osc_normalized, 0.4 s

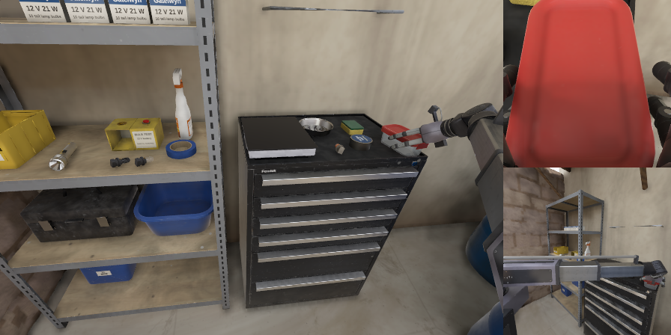R 286 -955 42, 63 -44 -64, -57 -82 0, 118, tips 18 -67 147, 18 67 147, -18 67 147, -18 -67 147. Camera 267 67 436, 51 -67 -55, -79 -62 2

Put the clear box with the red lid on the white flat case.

[0.008, 0.018, -0.001, -0.003, -0.004, -0.013, -0.52, 0.000, 0.078, 0.003, 0.000, -0.074, 0.001, 0.000, -0.074, 0.001, 0.000, 0.073, 0.000]
